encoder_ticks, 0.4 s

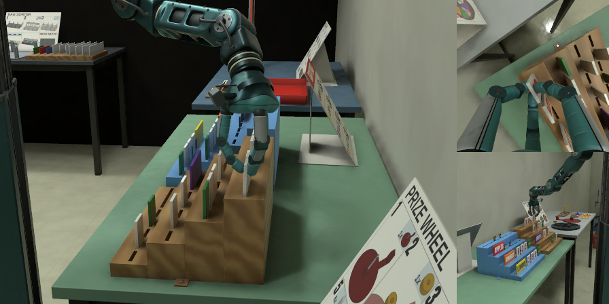R joints 55 46 40 -31 -45 -143, 382 -538 203, -6 -16 -99, -19 97 -15, 9, tips 0 -13 153, 10 6 151, -12 7 153. Torso joints 844. Base. Camera 143 -1437 519, 21 93 -30, 97 -22 -1
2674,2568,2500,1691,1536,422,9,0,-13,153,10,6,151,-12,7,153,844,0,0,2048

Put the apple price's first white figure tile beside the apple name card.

2671,2545,2697,1755,1381,318,0,0,-9,151,3,2,147,-6,4,150,844,0,0,2048
